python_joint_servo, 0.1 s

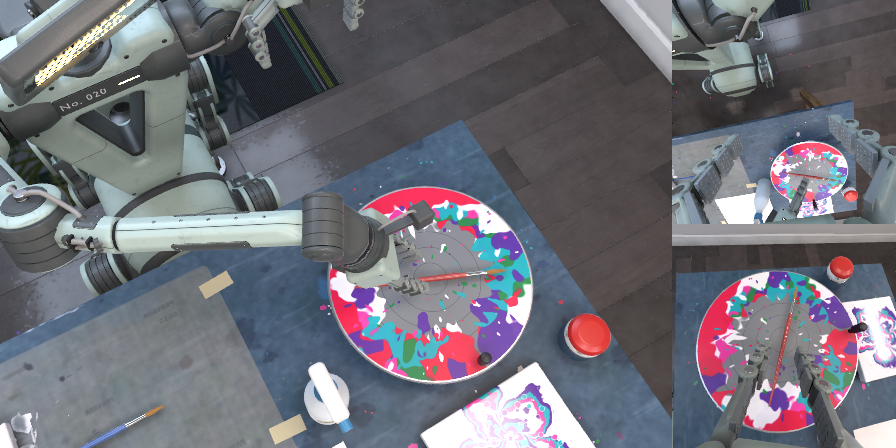R joints 116 -12 -96 48 -59 69 -10, 602 279 128, 17 47 -86, 94 -34 0, 34. L joints 9 133 38 104 -31 113 -141, 298 278 281, 0 0 -100, 0 100 0, 116. Torso joints 173. Camera 791 56 988, -33 17 -93, 47 88 0
right.servo_j([2.028, -0.216, -1.669, 0.833, -1.021, 1.207, -0.171])
right.gripper.move(0.034)
left.servo_j([0.158, 2.315, 0.665, 1.815, -0.542, 1.975, -2.454])
left.gripper.move(0.116)
torso.move(0.173)

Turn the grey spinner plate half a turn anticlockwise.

right.servo_j([2.098, -0.159, -1.643, 0.888, -0.989, 1.253, -0.149])
right.gripper.move(0.074)
left.servo_j([0.140, 2.318, 0.665, 1.809, -0.559, 1.958, -2.464])
